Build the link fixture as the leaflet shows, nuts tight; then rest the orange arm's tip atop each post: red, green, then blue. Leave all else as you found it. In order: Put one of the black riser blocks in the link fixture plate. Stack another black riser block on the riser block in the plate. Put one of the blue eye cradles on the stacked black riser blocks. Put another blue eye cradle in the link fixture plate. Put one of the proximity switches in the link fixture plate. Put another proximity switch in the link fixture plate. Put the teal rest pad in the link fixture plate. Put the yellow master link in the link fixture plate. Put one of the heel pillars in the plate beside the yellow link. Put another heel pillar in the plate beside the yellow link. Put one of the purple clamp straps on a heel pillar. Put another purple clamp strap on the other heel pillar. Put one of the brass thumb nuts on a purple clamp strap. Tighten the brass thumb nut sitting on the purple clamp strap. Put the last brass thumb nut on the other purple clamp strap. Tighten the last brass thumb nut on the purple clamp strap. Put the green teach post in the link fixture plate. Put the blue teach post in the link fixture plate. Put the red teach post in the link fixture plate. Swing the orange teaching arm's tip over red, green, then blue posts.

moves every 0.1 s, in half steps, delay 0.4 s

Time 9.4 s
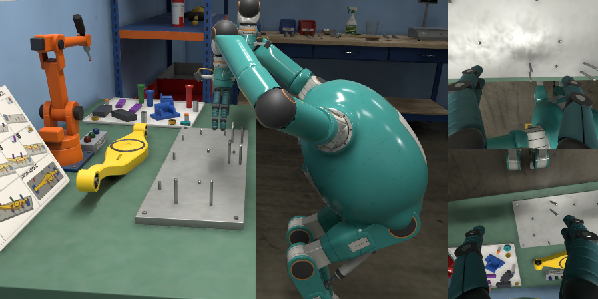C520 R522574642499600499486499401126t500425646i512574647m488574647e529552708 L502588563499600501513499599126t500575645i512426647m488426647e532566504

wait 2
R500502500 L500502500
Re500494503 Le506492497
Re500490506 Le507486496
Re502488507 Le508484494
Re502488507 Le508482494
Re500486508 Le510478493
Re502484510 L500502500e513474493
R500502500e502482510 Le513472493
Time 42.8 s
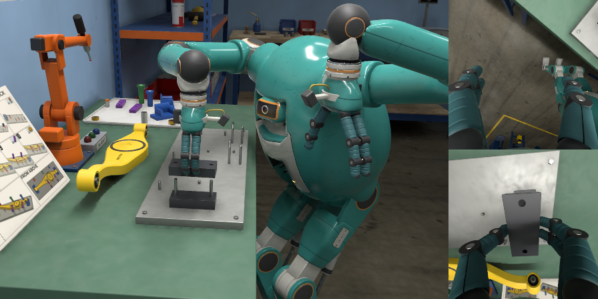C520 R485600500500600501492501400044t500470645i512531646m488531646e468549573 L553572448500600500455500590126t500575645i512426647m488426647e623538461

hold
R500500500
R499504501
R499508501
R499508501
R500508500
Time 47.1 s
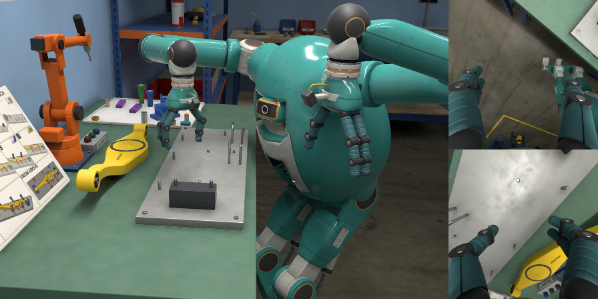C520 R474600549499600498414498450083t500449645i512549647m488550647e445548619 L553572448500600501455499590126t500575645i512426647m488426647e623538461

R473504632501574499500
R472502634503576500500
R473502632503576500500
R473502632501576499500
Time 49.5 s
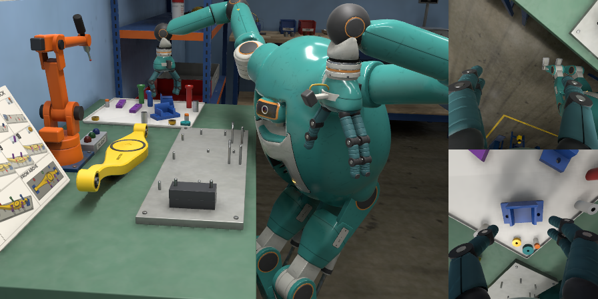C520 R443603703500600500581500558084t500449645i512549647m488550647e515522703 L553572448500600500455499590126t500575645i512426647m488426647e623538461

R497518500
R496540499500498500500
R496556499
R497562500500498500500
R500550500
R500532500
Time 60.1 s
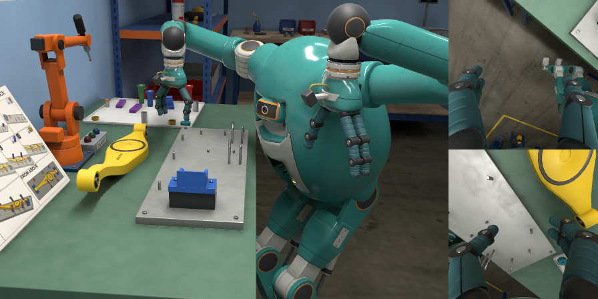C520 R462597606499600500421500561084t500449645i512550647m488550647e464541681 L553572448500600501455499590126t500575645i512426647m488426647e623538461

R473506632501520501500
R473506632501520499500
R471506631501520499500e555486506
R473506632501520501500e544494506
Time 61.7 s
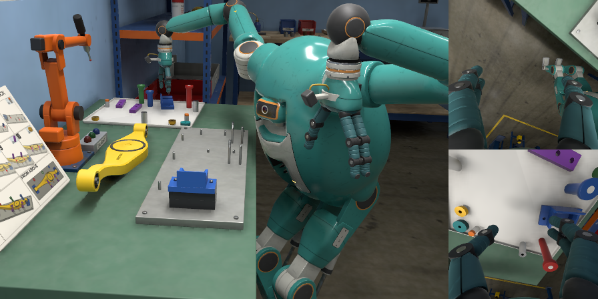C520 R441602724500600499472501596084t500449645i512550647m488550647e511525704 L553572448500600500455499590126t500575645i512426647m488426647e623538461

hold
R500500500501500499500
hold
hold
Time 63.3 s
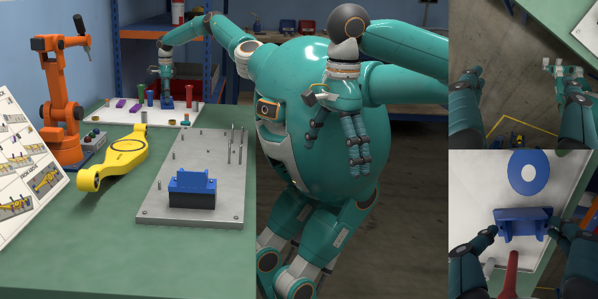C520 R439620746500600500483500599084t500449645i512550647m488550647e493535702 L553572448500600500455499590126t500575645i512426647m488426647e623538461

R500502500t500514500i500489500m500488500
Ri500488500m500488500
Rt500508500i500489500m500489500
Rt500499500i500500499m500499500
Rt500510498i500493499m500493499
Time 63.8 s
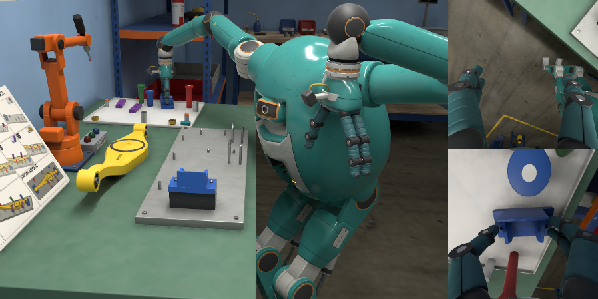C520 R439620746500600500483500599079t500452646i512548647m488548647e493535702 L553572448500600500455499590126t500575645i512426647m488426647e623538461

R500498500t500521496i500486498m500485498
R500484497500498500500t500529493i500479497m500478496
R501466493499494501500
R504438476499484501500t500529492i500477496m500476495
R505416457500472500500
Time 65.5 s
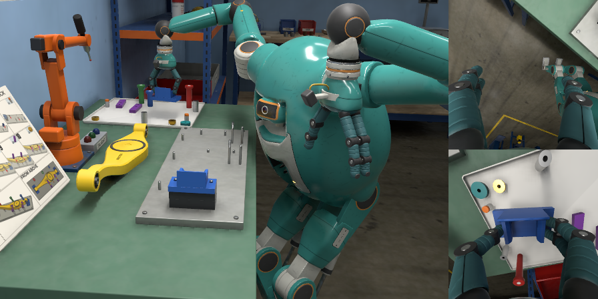C520 R445600695499600501403499523062t500461645i512540646m488540646e517524704 L553572448500600500455500590126t500575645i512426647m488426647e623538461

R526504381499420499500e449512495
R526504381499420499500e435516490
R529508378497420497500
R527506382499422499500
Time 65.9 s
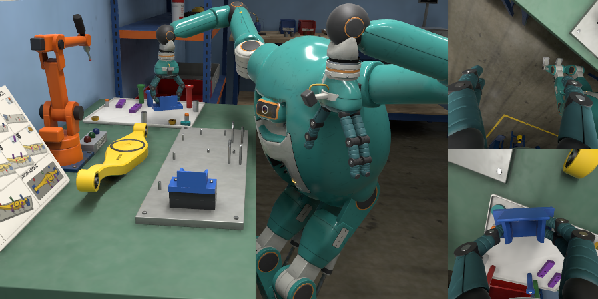C520 R450602668499600501408500461062t500461645i512540646m488540646e514527705 L553572448500600500455500590126t500575645i512426647m488426647e623538461

R526506389499426499500
R523506401499434499500
R517504430499452499500
R510502457497470500500
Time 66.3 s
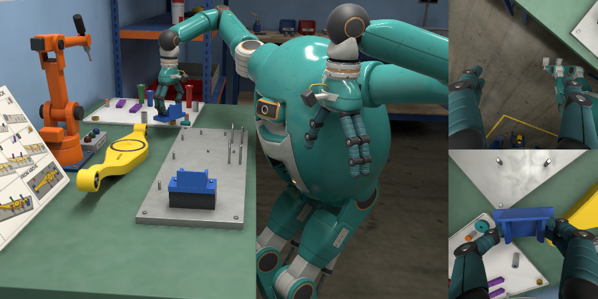C520 R456604641500600501447500415062t500461645i512540646m488540647e499530702 L553572448500600500455500590126t500575645i512426647m488426647e623538461

R505500480497488500500
hold
R500498500500500500500
hold
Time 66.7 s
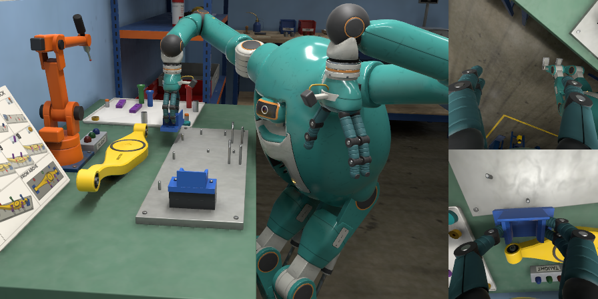C520 R460605622500600500489500401062t500461645i512540646m488540646e480534694 L553572448500600500455500590126t500575645i512426647m488426647e623538461

hold
B499498501
B497494502
B495489503
R500498503 B493485504
B491481505
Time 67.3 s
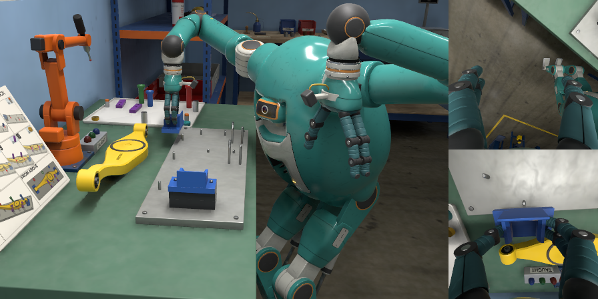C520 R461605620500600500492500400062t500461645i512540646m488540646e478535692 L553572448500600500455499590126t500575645i512426647m488426647e623538461

B489478506
B487475507
B486472508
B485469508
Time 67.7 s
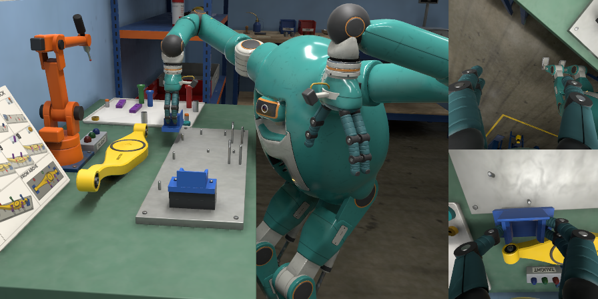C520 R460605624500600500493500400062t500461645i512540646m488540646e477535696 L555572453500600501455499589126t500575645i512426647m488426647e624538466

B484466509
B483465509
B482464510
B482462510
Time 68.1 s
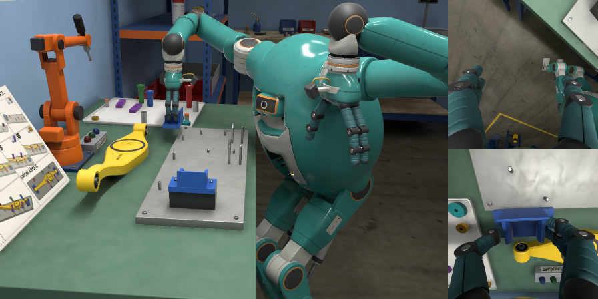C520 R459605634500600500495500400062t500461645i512540646m488540646e475535706 L557572465500600500453499588126t500575645i512426647m488426647e627538480

B482463510
B482463511
B483464510
B483464510
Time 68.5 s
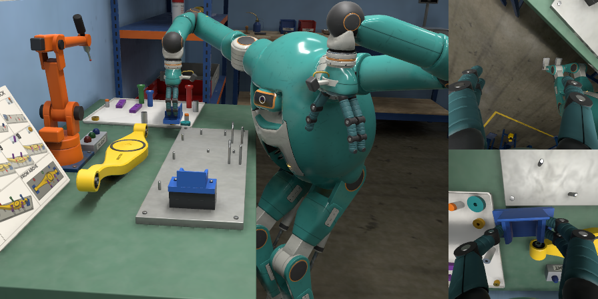C520 R458605648500600500498500400062t500461645i512540646m488540646e471535721 L561572482500600500450499587126t500575645i512426647m488426647e629538498

B483466509
B484468509
B486471508
B488474507
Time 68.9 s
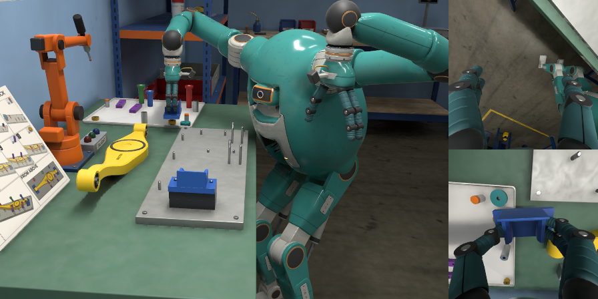C520 R456605663500600500501500400062t500461645i512540646m488540646e467535736 L564572500500600500448499585126t500575645i512426647m488426647e632538519

B489476506
B490480506
B492484505
B494489503
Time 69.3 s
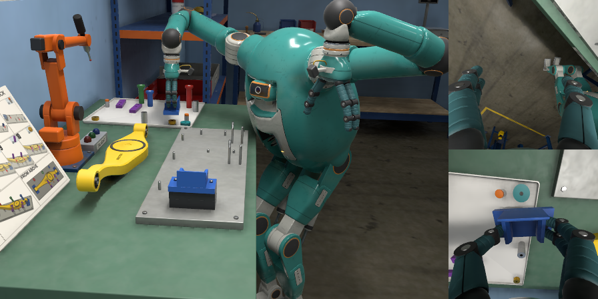C520 R454605676500600500504500400062t500461645i512540646m488540646e462535749 L566572516500600500445500584126t500575645i512426647m488426647e634538536

B497493502
B499497501
hold
hold
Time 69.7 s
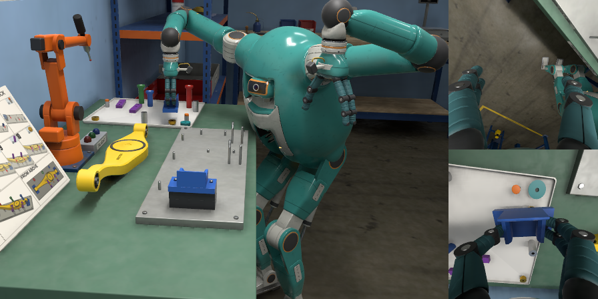C520 R452605684500600500506500400062t500461645i512540646m488540646e459535757 L567572526500600500444500583126t500575645i512426647m488426647e634538548

hold
hold
R507498481500488500500
R518500459500470500500
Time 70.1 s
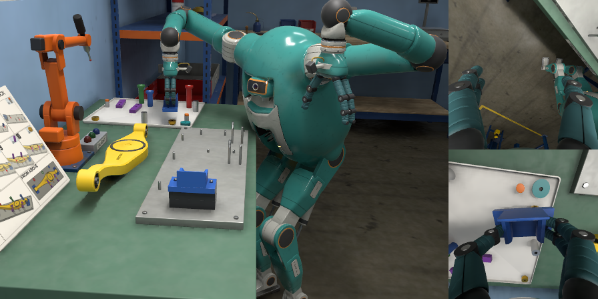C520 R451605685500600500506500400062t500461645i512540646m488540646e459535759 L567572528500600500443500582126t500575645i512426647m488426647e634538550

R534502427500448500500
R550502404500430500500
R566502400499422499500
R579502404499420499500e436522364
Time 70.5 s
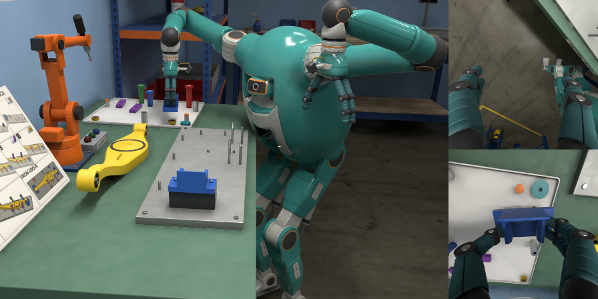C520 R452605684500600500510500400062t500461645i512540646m488540646e457535758 L567572528500600500443500582126t500575645i512426647m488426647e634538550

R587502412500420500500e450518355
R596502417500418500500e467518344
R595504425499422499500e486518350
R589506433499428499500e503516358
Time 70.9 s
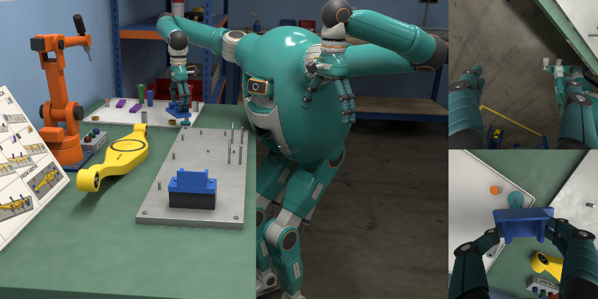C520 R463606665500600500556500417062t500461645i512540646m488540646e442541737 L567572528500600500443500582126t500575645i512426647m488426647e634538550

R568506452500446497500e511514394
R542506471500466497500e510510438
R520504488499484499500e507502473
Re503500494
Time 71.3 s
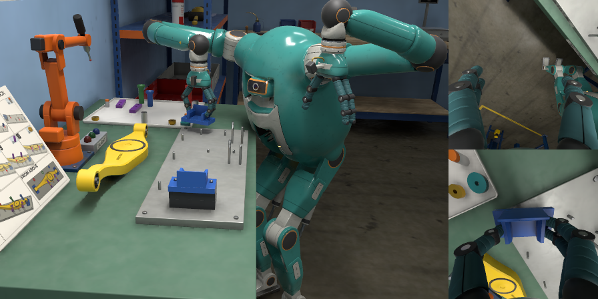C520 R483607646499600500593500464062t500461645i512540646m488540646e434545703 L567572528500600500443500582126t500575645i512426647m488426647e634538550

hold
hold
hold
R500498500
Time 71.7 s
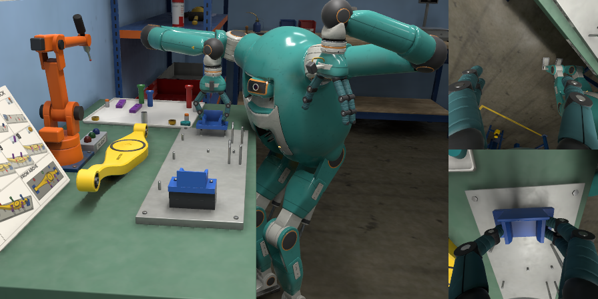C520 R494609639500600500600500493062t500461645i512540646m488540646e436547686 L567572528500600500443500582126t500575645i512426647m488426647e634538550

R501502499
R503504497
R503506497
R503506497
R503508497
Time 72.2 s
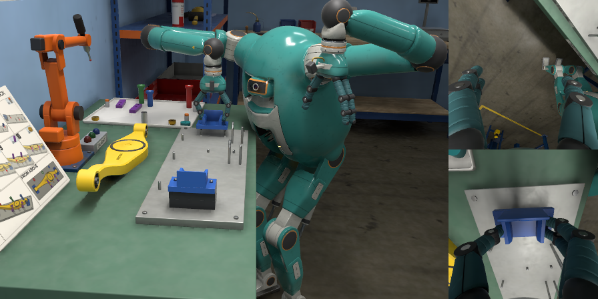C520 R494609639500600500600500493062t500461645i512540646m488540646e435548687 L567572528500600500443499582126t500575645i512426647m488426647e634538550

R501508499
R500508500
R501508501499500501500
R501508501
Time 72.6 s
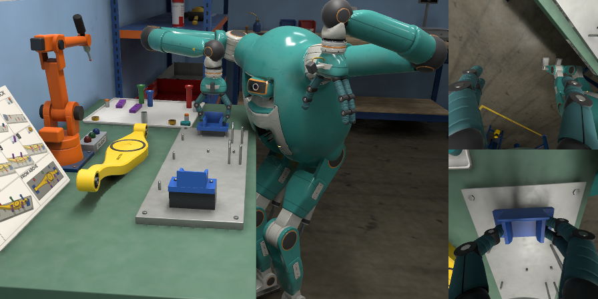C520 R494610638500600500600500493062t500461645i512540646m488540646e436549685 L567572528500600500443499582126t500575645i512426647m488426647e635538550

R500508500
R500508500
R500508500
R500508500
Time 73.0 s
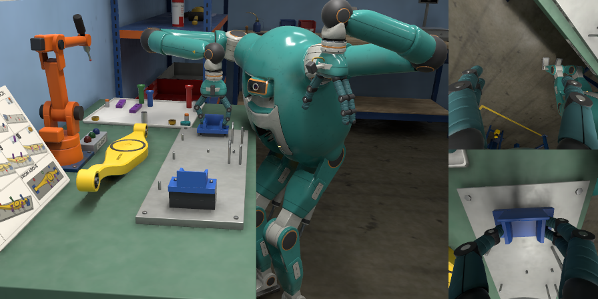C520 R494613638500600499600500493062t500461645i512540646m488540646e436551685 L567572528500600500443499582126t500575645i512426647m488426647e635538550

R500506500
R500504500
hold
hold
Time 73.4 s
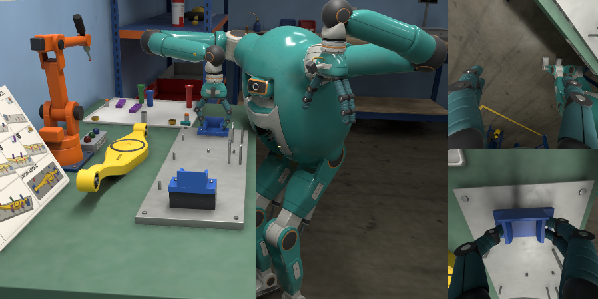C520 R494615638500600499600500493062t500461645i512540646m488540646e436552685 L567572528500600500443499582126t500575645i512426647m488426647e634538550

Rt500515498i500488499m500488499
Rt500499500i500499500m500499500
R500502500t500499500i500501500m500501500
R500498500t500498500i500503500m500503500
R499484501t500497500i500504500m500504500
R499466501t500492500i500508500m500508500
R496438501t500490500i500508500
R490416504t500493500i500505500
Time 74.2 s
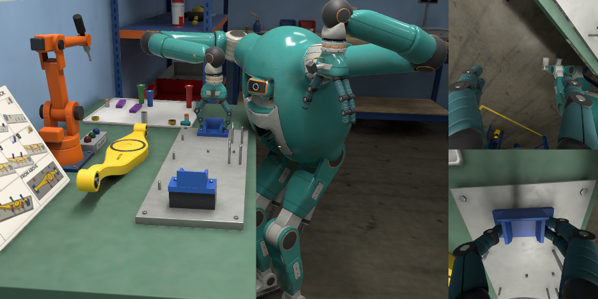C520 R494616638500600499600500493065t500459645i512541646m488541646e436553685 L567572528500600500443499582126t500575645i512426647m488426647e635538550

R471420522501502499500
R448438539
R422466558500502500500e497476625
R405490573500504500500
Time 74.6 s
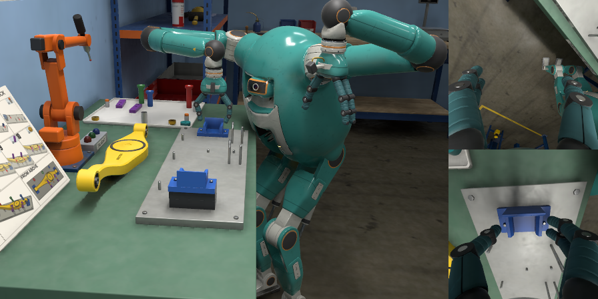C520 R494608638500600499600500493079t500452645i512548647m488548647e436548686 L567572528500600500443499582126t500575645i512426647m488426647e634538550

R401502580501504499500
R398506583503504500500
R400508581501504501500
R398510583501504501500
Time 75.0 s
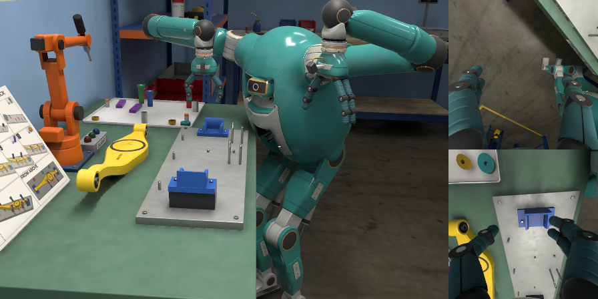C520 R483594647500600499600500492084t500449645i512550647m488550646e435539705 L567572528500600500443499582126t500575645i512426647m488426647e634538550

R400510584501504501500
R401510585501504501500
R400510584500504500500
R400510584500504500500
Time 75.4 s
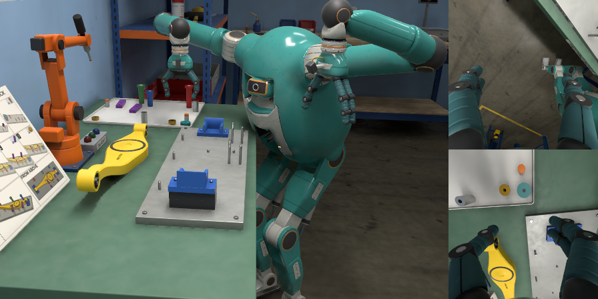C520 R461595664501600499599499488084t500449645i512550647m488550646e443539738 L567572528500600500443499582126t500575645i512426647m488426647e634538550

R403510584500504503500
R403510584
R400510584501504501500
R400510584501504501500
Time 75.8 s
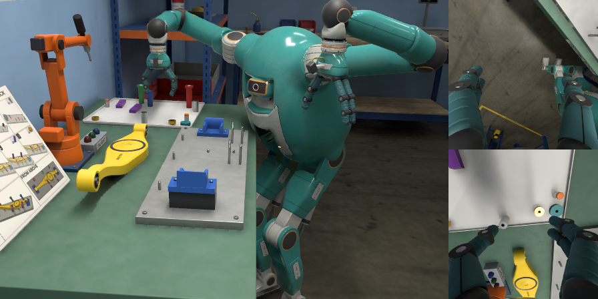C520 R438597684501600499599499485084t500449645i512550647m488550646e456536756 L567572528500600500443499582126t500575645i512426647m488426647e634538550

R400512584501504501500
R401510583
R401510583501504501500
R403512581
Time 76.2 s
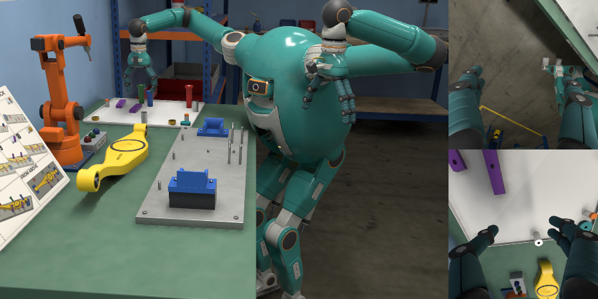C520 R416600702501600499598499482084t500449645i512550647m488550646e462534761 L567572528500600500443499582126t500575645i512426647m488426647e634538550

R408516575501504501500e461524465
R418516565
R441512544500502503500
R465514525
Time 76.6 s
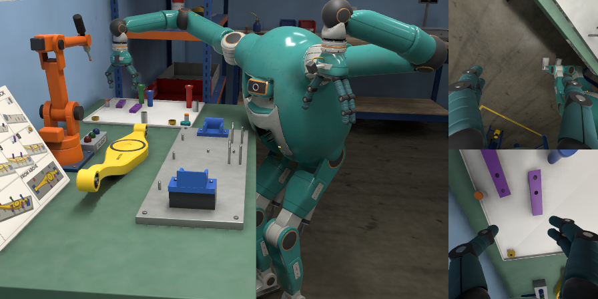C520 R394602722501600500598499479084t500449645i512550647m488550646e458537759 L567572528500600500443499582126t500575645i512426647m488426647e634538550

R483506509
hold
hold
hold
